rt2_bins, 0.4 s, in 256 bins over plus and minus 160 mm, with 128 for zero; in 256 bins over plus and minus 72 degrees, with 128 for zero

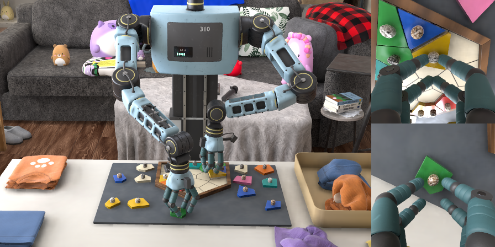R 545 -32 837, 6 4 -100, -55 83 0, 24, tips 19 -20 131, 19 20 131, -19 20 131, -19 -20 131. L 291 63 848, 3 -8 -100, 92 38 0, 11, tips 19 14 131, 19 -13 131, -19 -6 128, -19 6 128. Base. Camera 2037 26 1755, -92 -3 -39, -3 100 0

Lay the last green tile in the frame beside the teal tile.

0 128 128 128 128 128 128 199 128 128 128 128 128 128 128 128 128 128 128 128 126 129 126 128 128 128 255 128 128 128 129 128 129 128 128 128 128 128 128 128 128 128
